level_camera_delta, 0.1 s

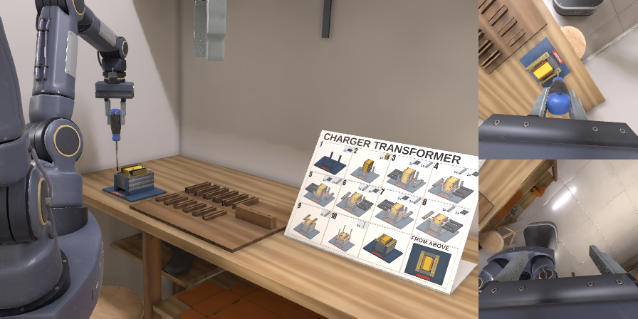R -40 12 614, 0 100 0, 20 0 -98, 110. L -380 256 1458, -1 100 2, -99 0 -11, 31. Base. Camera 493, 1 25 97, 100 -3 0

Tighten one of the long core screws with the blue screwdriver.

R500500501 L499495500499477500491 B500500500
